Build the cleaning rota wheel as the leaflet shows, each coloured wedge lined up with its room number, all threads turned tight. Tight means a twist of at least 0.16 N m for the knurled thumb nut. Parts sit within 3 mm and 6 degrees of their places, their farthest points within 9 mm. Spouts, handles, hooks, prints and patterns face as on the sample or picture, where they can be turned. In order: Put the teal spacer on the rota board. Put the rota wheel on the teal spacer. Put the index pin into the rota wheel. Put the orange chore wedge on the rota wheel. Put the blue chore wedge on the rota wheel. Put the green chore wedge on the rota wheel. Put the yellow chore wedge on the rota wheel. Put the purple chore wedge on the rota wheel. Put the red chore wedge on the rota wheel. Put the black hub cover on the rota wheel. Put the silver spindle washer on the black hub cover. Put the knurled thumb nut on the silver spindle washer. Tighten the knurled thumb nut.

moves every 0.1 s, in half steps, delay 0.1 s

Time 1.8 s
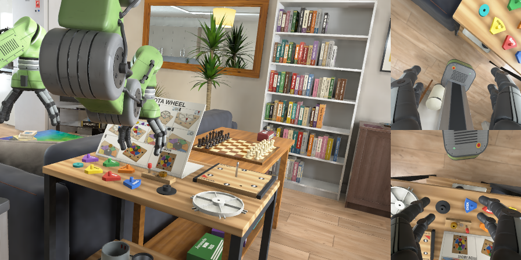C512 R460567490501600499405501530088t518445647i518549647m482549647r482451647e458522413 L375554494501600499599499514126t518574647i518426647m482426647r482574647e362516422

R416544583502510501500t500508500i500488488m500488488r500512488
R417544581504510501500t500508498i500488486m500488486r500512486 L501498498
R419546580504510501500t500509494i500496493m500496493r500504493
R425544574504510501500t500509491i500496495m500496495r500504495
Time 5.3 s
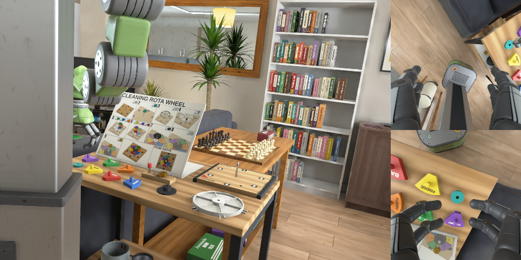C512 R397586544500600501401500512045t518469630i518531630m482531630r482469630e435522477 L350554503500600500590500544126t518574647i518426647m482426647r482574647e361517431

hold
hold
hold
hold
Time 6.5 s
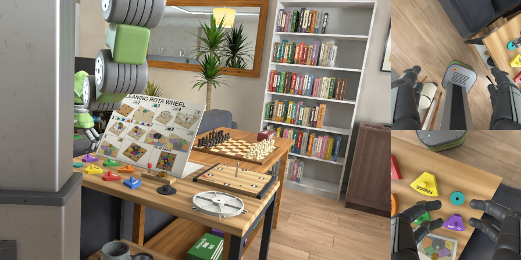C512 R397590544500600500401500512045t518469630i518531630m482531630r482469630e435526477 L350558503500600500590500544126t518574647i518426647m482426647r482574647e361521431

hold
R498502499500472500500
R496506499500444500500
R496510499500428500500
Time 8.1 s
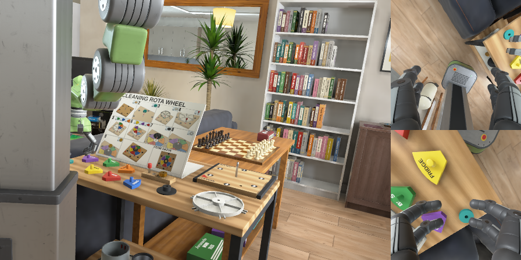C512 R393595547499600500411499455045t518469630i518531630m482531630r482469630e431526479 L347557505499600500590501544126t518574647i518426647m482426647r482574647e358521433

L489504503 B509514500
hold
hold
hold
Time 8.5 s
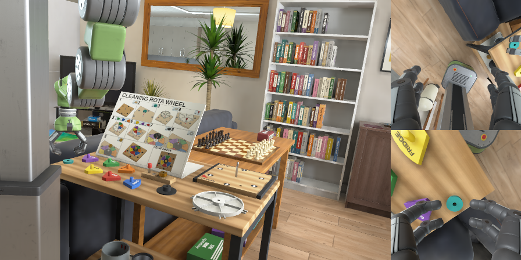C512 R384596551500600500411500455045t518469630i518531630m482531630r482469630e424526483 L337559510500600500590500544126t518574647i518426647m482426647r482574647e351521437

hold
hold
hold
hold
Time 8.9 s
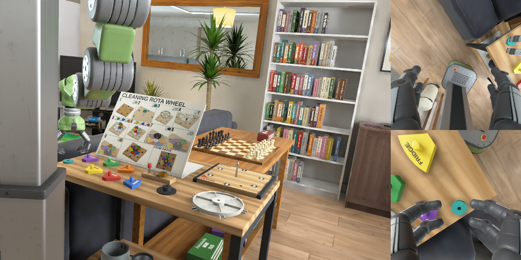C512 R387595550499600500411499455045t518469630i518531630m482531630r482469630e424526483 L341558508499600500590501544126t518574647i518426647m482426647r482574647e351521437

hold
hold
hold
R499498502
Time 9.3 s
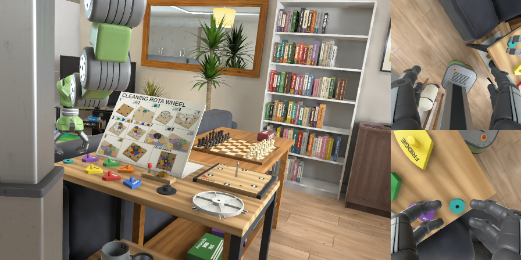C512 R386595550500600500411500455045t518469630i518531630m482531630r482469630e424526483 L340558509500600500590500544126t518574647i518426647m482426647r482574647e351521437

R491500510 L500500500
R489506509
R494512505
hold
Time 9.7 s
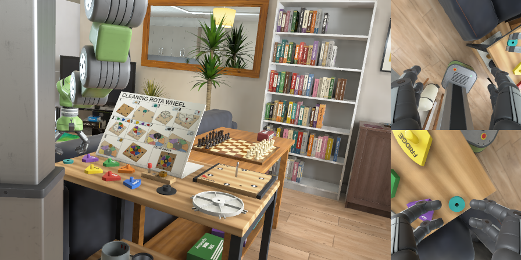C512 R384596551500600500411500455045t518469630i518531630m482531630r482469630e423525485 L340558509500600500590500544126t518574647i518426647m482426647r482574647e351521437

hold
hold
hold
R498514499t500504500i500497500m500497500r500503500
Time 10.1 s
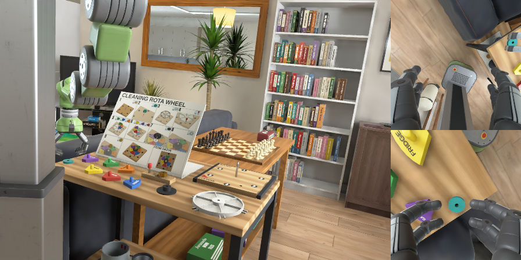C512 R384597551500600500411500455045t518469630i518531630m482531630r482469630e423525485 L340558509500600500590500544126t518574647i518426647m482426647r482574647e351521437

R498530499t500506500i500495500m500495500r500505500
R498542499500498500500
R500540500t500504500i500495500m500495500r500505500
R501526496i500495500m500495500r500505500
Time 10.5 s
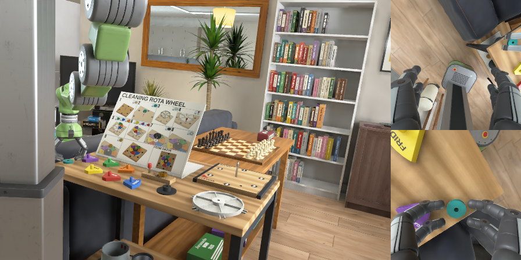C512 R384604552500600500411500455036t518475630i518527630m482527630r482473630e422525486 L340558509500600500590500544126t518574647i518426647m482426647r482574647e351521437

Ri500495500m500495500r500505500
Rt500502500i500495500m500495500r500504500
R502500499t500502500i500495500m500495500r500504500
Rt500503500i500495500m500495500r500504500
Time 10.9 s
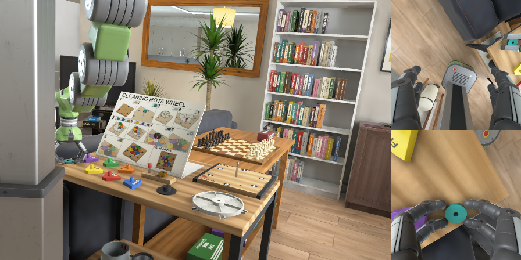C512 R384606552500600500411500455028t518477630i518521630m482521630r482479630e422526486 L340558509500600500590500544126t518574647i518426647m482426647r482574647e351521437

Rt500503500i500495500m500496500r500504500
Rt500504501i500496501m500496501r500504501
Ri500500501m500496501r500499501
Rt500504500i500501500m500495500
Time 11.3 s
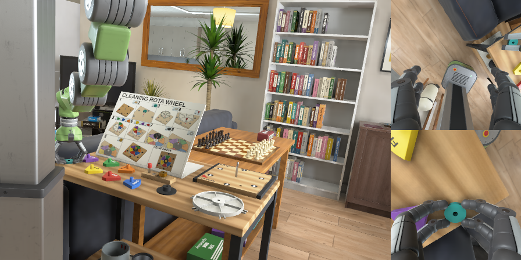C512 R384606552500600500411500455020t518481631i518517631m482517631r482482631e422526486 L340558509500600500590500544126t518574647i518426647m482426647r482574647e351521437

Rt500501499i500496498m500497498r500504498
Rt500505497i500489495m500491495r500511495
Rt500508495i500484492m500486492r500516492
R502496499t500509494i500484491m500485491r500517491
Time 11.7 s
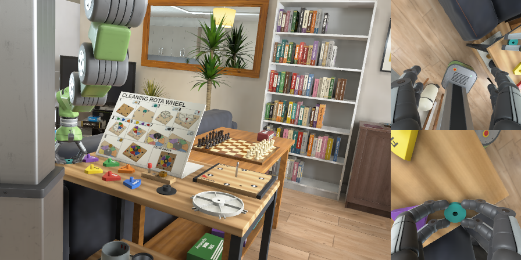C512 R384606552500600500411500455019t518481631i518517630m482516631r482482630e422526486 L340558509500600500590500544126t518574647i518426647m482426647r482574647e351521437

R503480497
R507458498
R518438495500502500500t500509495
R532430491500504500500
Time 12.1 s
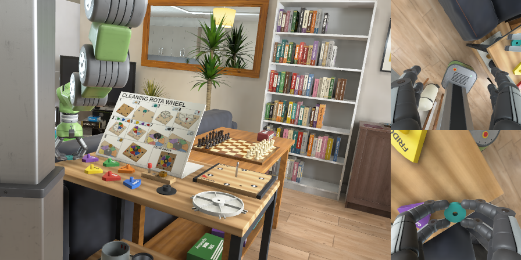C512 R385600552500600500411500455019t519482630i518516630m482515630r482482630e422526485 L340558509500600500590500544126t518574647i518426647m482426647r482574647e351521437

R552436488500508500500
R569450485500512500500
R586466484498516499500
R602480481499518498500
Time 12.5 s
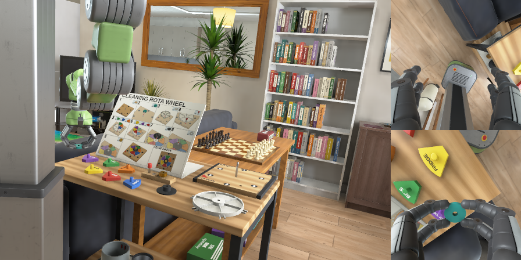C512 R396588549499600501408500461018t519482630i518516630m482515630r482482630e429527480 L340558509500600500590500544126t518574647i518426647m482426647r482574647e351521437

R617490479499520498500
R626496476498524499500
R631498475498524499500
R633498474499524498500
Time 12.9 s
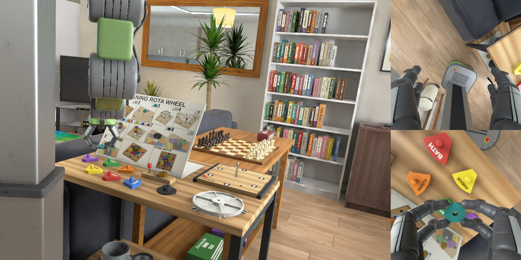C512 R420586545499600500403499475018t519482630i518516630m482515630r482482630e440531472 L340558509500600500590500544126t518574647i518426647m482426647r482574647e351521437

R633498474499526498500
R633498474500526500500e541500468
R633498475500524500500
R633498475499524498500
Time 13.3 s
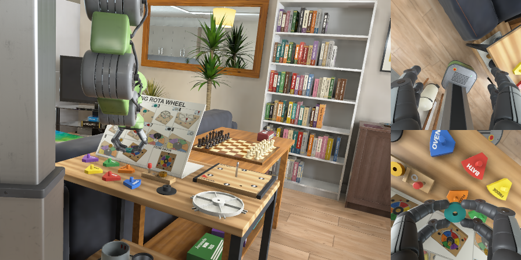C512 R447586540499600501400499492018t519482630i518516630m482515630r482482630e449533464 L340558509500600500590500544126t518574647i518426647m482426647r482574647e351521437

R633500474499524498500
R633498475499526498500
R633498475499526498500
R634498478499524498500
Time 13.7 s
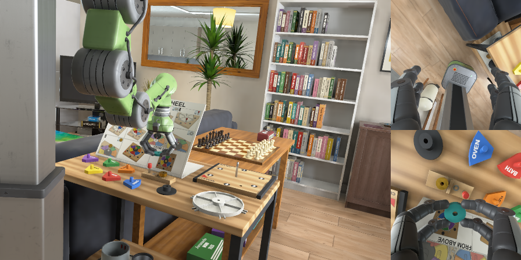C512 R474585535499600500401499510018t519482630i518516630m482515630r482482630e456533460 L340558509500600500590500544126t518574647i518426647m482426647r482574647e351521437

R635496480501524498500
R634496484501524498500
R635496491501526498500
R633498496499526498500
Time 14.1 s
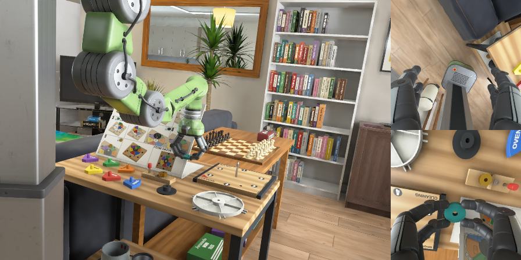C512 R502585531499600500404499527018t519482630i518516630m482515630r482482630e465532463 L340558509500600500590500544126t518574647i518426647m482426647r482574647e351521437

R632496506499524498500
R627496515501522498500
R620496524501516498500
R607496526501512498500
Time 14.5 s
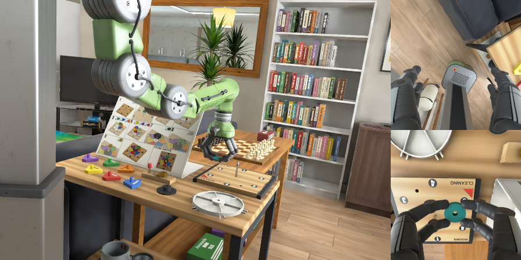C512 R528585533499600500409499542018t519482630i518516630m482515630r482482630e479527471 L340558509500600500590500544126t518574647i518426647m482426647r482574647e351521437

R583498523
R556500515
R527500506
hold
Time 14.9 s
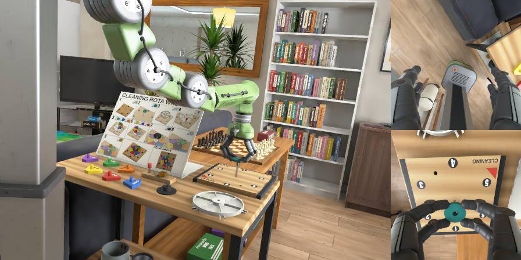C512 R544585537499600500411499546018t519482630i518516630m482515630r482482630e492519480 L340558509499600500590500544126t518574647i518426647m482426647r482574647e351521437

hold
hold
R498498499501500498500
hold
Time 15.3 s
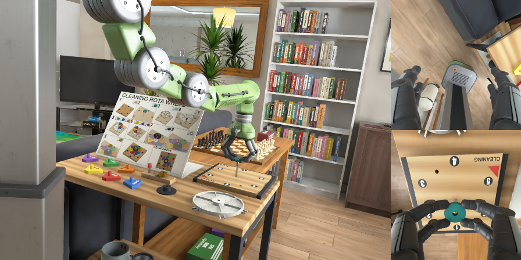C512 R544585537500600500411500546018t519482630i518516630m482515630r482482630e493519480 L340558509499600500590500544126t518574647i518426647m482426647r482574647e351521437

hold
R499500502
R501502504
R499504504
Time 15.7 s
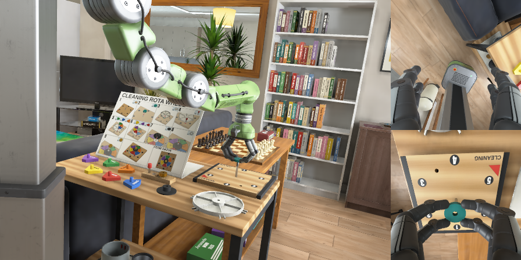C512 R545585538500600500411500546018t519482630i518516630m482515630r482482630e492519481 L340558509499600500590501544126t518574647i518426647m482426647r482574647e351521437

R499504502
R498506499
R499514498
R497526497
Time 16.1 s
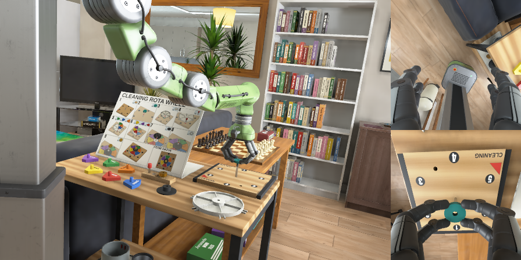C512 R545587539500600500411500546018t519482630i518516630m482515630r482482630e493518481 L340558509499600500590501544126t518574647i518426647m482426647r482574647e351521437

R499538498
R500540500
R499542498
R499538498t499508496i501484492m501485492r501517491
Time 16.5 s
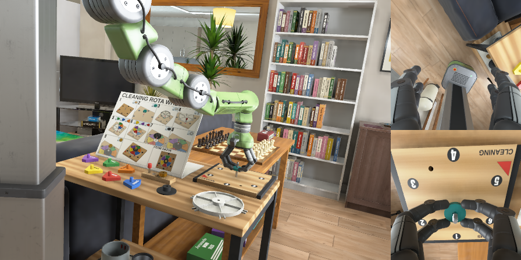C512 R545595539500600500411500546018t519482630i518516630m482515630r482482630e494519482 L340558509499600500590501544126t518574647i518426647m482426647r482574647e351521437

R499530498
R499518498
R499508498i501484491m501485491r501517491
hold
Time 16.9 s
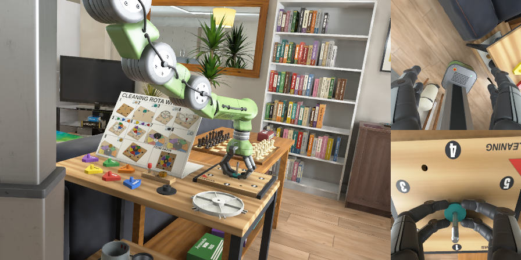C512 R545601539500600500411500546019t518481631i518516631m482516631r482482631e494520483 L340558509499600500590500544126t518574647i518426647m482426647r482574647e351521437

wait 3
Rt500507496i501488493m501489493r501513493
R499498498t500502499i500496498m500496498r500505498
R499496498t500499500i500501500m500501500r500499500
Rt500498500
R499494498t500497500i500502500m500502500r500497500
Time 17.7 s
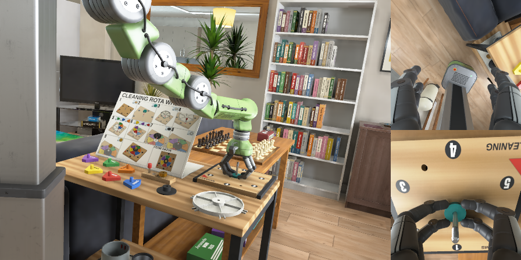C512 R545601539500600500411500546019t518481631i518517631m482516631r482482631e494520483 L340558509499600500590501544126t518574647i518426647m482426647r482574647e351521437

R497492497t500497500i500503500m500503500r500497500
R496484493t500495500i500508500m500508500r500494500
R493476483t500491500i500512500m500512500r500490500
R484478462t500490501i500512500m500513500r500489500
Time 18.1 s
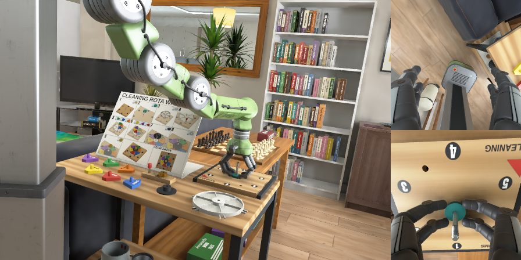C512 R545600538500600500411500546026t518478631i518520631m482519631r482478631e494521482 L340558509499600500590501544126t518574647i518426647m482426647r482574647e351521437

R474484436r500492500
R466490412
R460494396
R457498387499498502500t500500499
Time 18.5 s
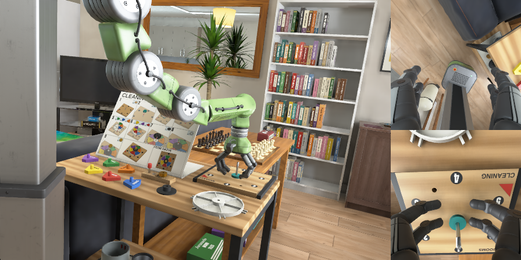C512 R540596527501600501411500546048t518468632i518531631m482531631r482468631e486529471 L340558509499600500590501544126t518574647i518426647m482426647r482574647e351521437

R456500384
R455500386
R456502389
R462502397
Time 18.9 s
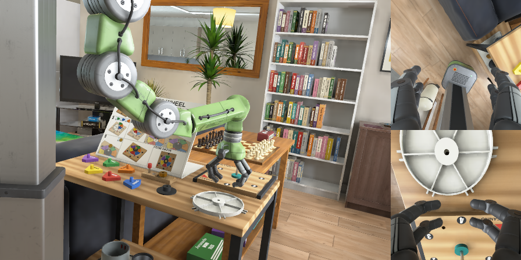C512 R531596504500600501411500545048t518468631i518532631m482532631r482468631e472537453 L340558509499600500590501544126t518574647i518426647m482426647r482574647e351521437

R467502410498498501500
R475504432
R481506452
R491504474
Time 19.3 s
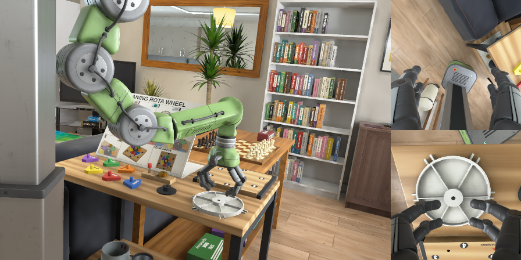C512 R524596486500600501410500544048t518468631i518532631m482532631r482468631e461539442 L340558509499600500590500544126t518574647i518426647m482426647r482574647e351521437

hold
hold
hold
hold
